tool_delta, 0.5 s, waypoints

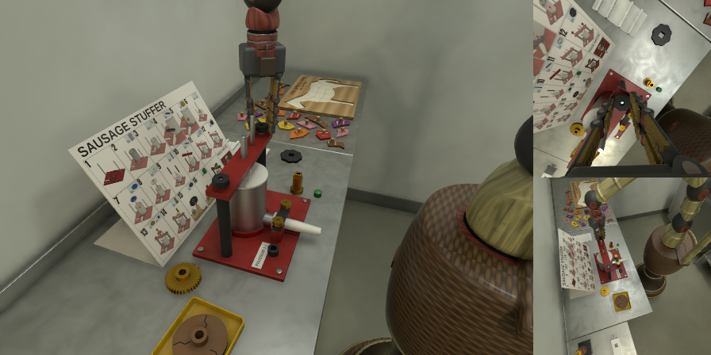R -6 330 689, 0 100 0, 96 0 28, 32. Camera 560, 1 58 81, 100 -2 0

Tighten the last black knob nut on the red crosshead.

R500501501499500623491
